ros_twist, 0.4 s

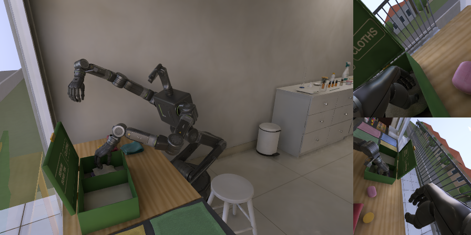R 694 -133 1074, 0 0 -100, 68 74 0, 28, tips 15 26 124, 21 68 126, 4 68 125, -13 69 122, -28 71 109. L 700 194 768, 0 0 -100, -97 26 0, 20, tips 15 -30 124, 21 -64 125, 4 -64 125, -13 -65 121, -28 -67 109. Base. Camera 978 1249 1419, -56 -75 -35, -80 60 -1

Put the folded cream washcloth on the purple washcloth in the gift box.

right_twist: {linear: {x: 0.000, y: 0.000, z: 0.000}, angular: {x: 0.00, y: 0.00, z: 0.00}}
right_gripper: {position: 0.028}
right_thumb: {thumb_x: 0.000, thumb_y: 0.000, thumb_z: 0.000}
right_index: {index_x: 0.000, index_y: 0.000, index_z: 0.000}
right_middle: {middle_x: 0.000, middle_y: 0.000, middle_z: 0.000}
right_ring: {ring_x: 0.000, ring_y: 0.000, ring_z: 0.000}
right_little: {little_x: 0.000, little_y: 0.000, little_z: 0.000}
left_twist: {linear: {x: -0.003, y: 0.001, z: -0.011}, angular: {x: 0.00, y: 0.00, z: 0.00}}
left_gripper: {position: 0.021}
left_thumb: {thumb_x: 0.000, thumb_y: 0.000, thumb_z: 0.000}
left_index: {index_x: 0.000, index_y: 0.000, index_z: 0.000}
left_middle: {middle_x: 0.000, middle_y: 0.000, middle_z: 0.000}
left_ring: {ring_x: 0.000, ring_y: 0.000, ring_z: 0.000}
left_little: {little_x: 0.000, little_y: 0.000, little_z: 0.000}
cmd_vel: {linear: {x: 0.000, y: 0.000}, angular: {z: 0.000}}
